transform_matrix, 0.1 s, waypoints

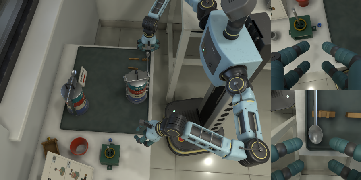R 361 -268 53, 0 1 -100, 99 -17 0, 33, tips 19 -24 109, 19 25 109, -19 25 110, -19 -25 110. L 508 336 237, 53 -21 -82, -38 -93 0, 18, tips 18 17 131, 19 -17 131, -19 -17 131, -19 17 131. Base. Camera 590 697 1260, -8 -50 -87, -99 15 0
right matrix: 0.170 0.985 0.004 0.361 0.985 -0.170 0.013 -0.268 0.014 0.002 -1.000 0.053; gripper: 0.033; thumb: 0.019 -0.024 0.109; index: 0.019 0.025 0.109; middle: -0.019 0.025 0.110; ring: -0.019 -0.025 0.110
left matrix: 0.759 -0.379 0.530 0.508 -0.313 -0.926 -0.214 0.336 0.571 -0.004 -0.821 0.237; gripper: 0.018; thumb: 0.018 0.017 0.131; index: 0.019 -0.017 0.131; middle: -0.019 -0.017 0.131; ring: -0.019 0.017 0.131
base: 0.000 0.000 0.000

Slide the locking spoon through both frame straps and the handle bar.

right matrix: 0.171 0.985 0.005 0.360 0.985 -0.171 0.005 -0.272 0.006 0.004 -1.000 0.047; gripper: 0.032
left matrix: 0.755 -0.389 0.528 0.509 -0.319 -0.921 -0.222 0.336 0.573 -0.001 -0.820 0.237; index: 0.019 -0.018 0.130; middle: -0.019 -0.017 0.130; ring: -0.019 0.018 0.131
base: 0.001 0.000 0.000
